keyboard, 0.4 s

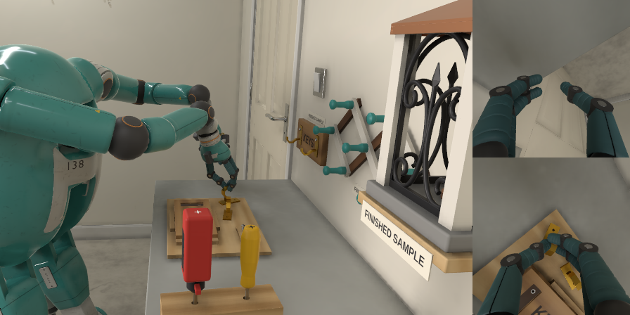R -11 401 1207, 33 92 21, 87 -21 -45, 0, tips 0 -8 145, 12 2 144, -12 13 147. L -52 390 1452, 27 95 13, -82 16 54, 28, tips 0 23 146, 12 -22 147, -12 -22 147. Base. Camera 471, 1 25 97, 100 -4 0

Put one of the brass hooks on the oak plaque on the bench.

R> a14 r41 s10 e3 j1 middle 0 -1 -1 L> x1
